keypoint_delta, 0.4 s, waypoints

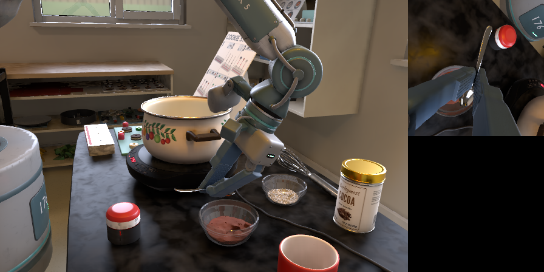R 17 287 557, -50 86 6, -49 -34 80, 3. Base. Camera 397, 1 32 95, 100 -2 0

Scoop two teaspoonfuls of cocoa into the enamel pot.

R514519511462474474469478469 B500500500
